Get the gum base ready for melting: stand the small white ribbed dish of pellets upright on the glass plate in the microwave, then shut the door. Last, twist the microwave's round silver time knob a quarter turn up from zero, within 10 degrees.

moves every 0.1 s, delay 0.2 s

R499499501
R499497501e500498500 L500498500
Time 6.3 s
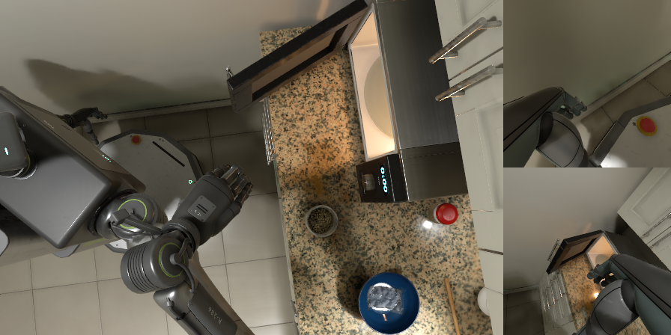C585 R485704253500600500562500578114t518487647i525624648m505625649r485625645l467623622e510689168 L339941332529587460492461408114t518513647i525376648m505375649r485375645l467377622e293826275

R499493501e500493500 L500493500e500493500
R499486501e500486500 L500486500e500486500
R498478501e493477495 L500479500e499479500
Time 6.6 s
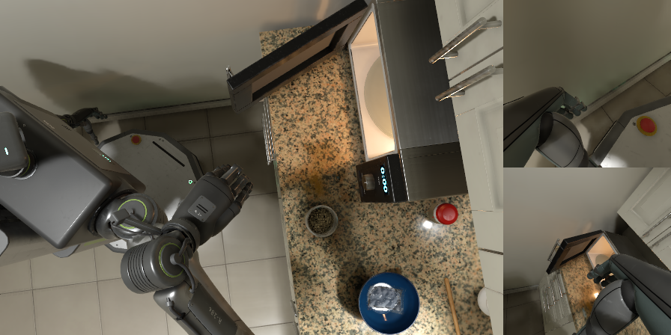C585 R485704253500600500562500578114t518487647i525624648m505625649r485625645l467623622e510689168 L339941332529587460492461408114t518513647i525376648m505375649r485375645l467377622e293826275

R498471501e480469486 L499472500e499474499
R498468500e475465483 L499469501e498472498
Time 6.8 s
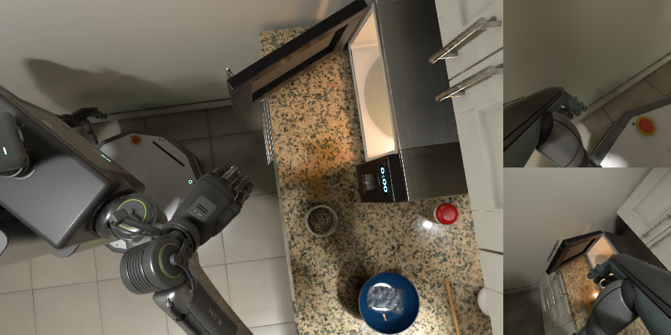C585 R485702253500600500562500578114t518487647i525624648m505625649r485625645l467623622e509688168 L339939332529587460492461408114t518513647i525376648m505375649r485375645l467377622e293824275

R498469500e483468489 L499471500e499473498
R498472501e494472496 L499473500e500474500
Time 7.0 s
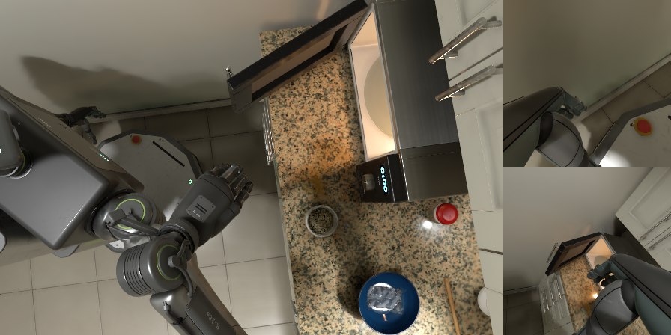C585 R485698253500600500562500578114t518487647i525624648m505625649r485625645l467623622e507683166 L339934332529587460492461408114t518513647i525376648m505375649r485375645l467377622e293819275

R499474502e500474500 L500475500e500474500
R500474502e500474500 L500474501e500474500
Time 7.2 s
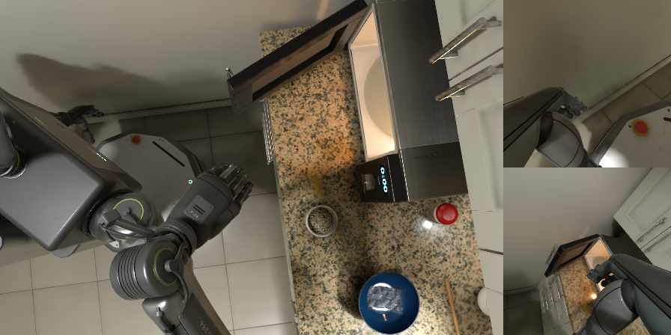C585 R484692252500600500562500578114t518487647i525624648m505625649r485625645l467623622e503677164 L339929332529587460492461408114t518513647i525376648m505375649r485375645l467377622e293814274

R499474501e500474500 L500474501e500475500
R499474501e500475500 L500475500e500475500
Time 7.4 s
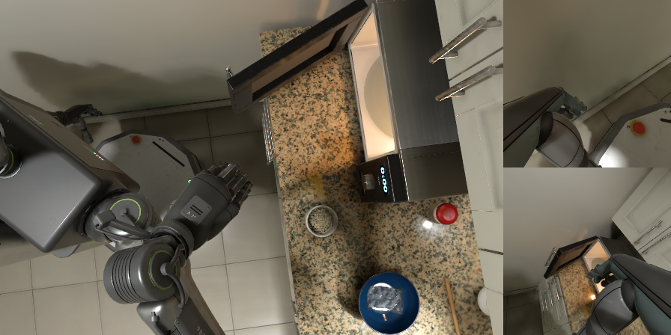C585 R484688252500600500562500578114t518487647i525624648m505625649r485625645l467623622e502672163 L339924332529587460492461408114t518513647i525376648m505375649r485375645l467377622e293810274

R498474500e501475500 L499476500e500475500
R499474501e501475500 L500475500e500475500
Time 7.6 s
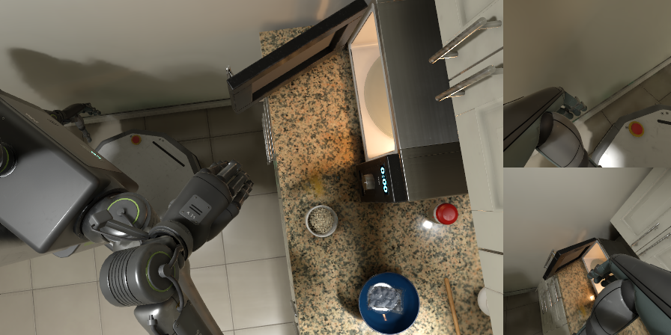C585 R485683253500600500562500578114t518487647i525624648m505625649r485625645l467623622e502667163 L339920332529587460492461408114t518513647i525376648m505375649r485375645l467377622e293805274

R499474501e499474499 L500474500e500474500
R499475501e502475501 L500475500e500475501
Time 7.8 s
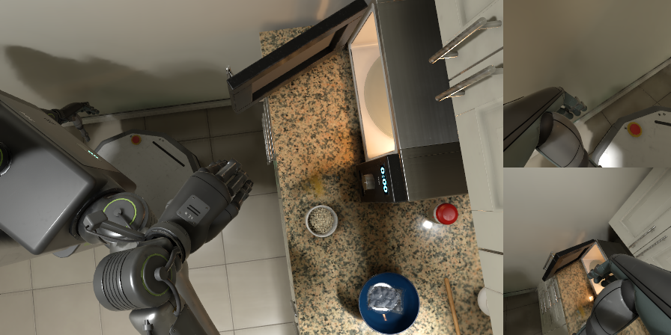C585 R485679252500600500562500578114t518487647i525624648m505625649r485625645l467623622e502663163 L339915332529587460492461408114t518513647i525376648m505375649r485375645l467377622e293801274

R499476501e506477504 L499477500e500475501
R499480501e524483516 L499481500e502477504
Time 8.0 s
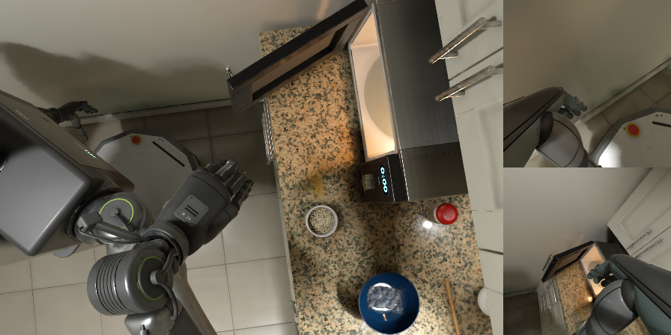C585 R485674252500600500562500578114t518487647i525624648m505625649r485625645l467623622e502659163 L339911332529587460492461408114t518513647i525376648m505375649r485375645l467377622e293797274

R499486501e527490519 L500487501e502483504
Re519496514
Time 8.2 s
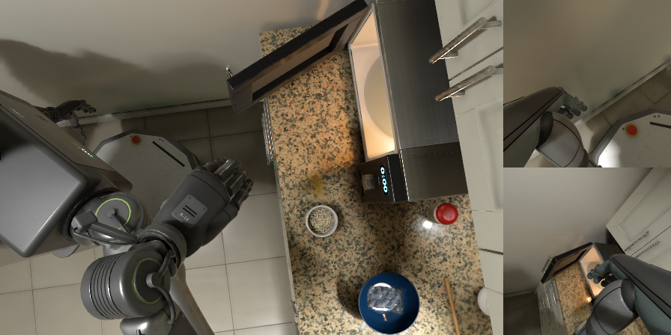C585 R484670252500600500562500578114t518487647i525624648m505625649r485625645l467623622e503655164 L339907332529587460492461408114t518513647i525376648m505375649r485375645l467377622e293792274

hold
hold
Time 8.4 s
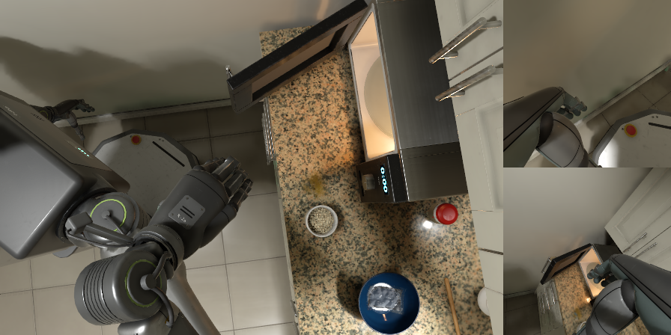C585 R484667252500600500562499578114t518487647i525624648m505625649r485625645l467623622e508652167 L339904332529587460492461408114t518513647i525376648m505375649r485375645l467377622e293789275

L499499500
hold
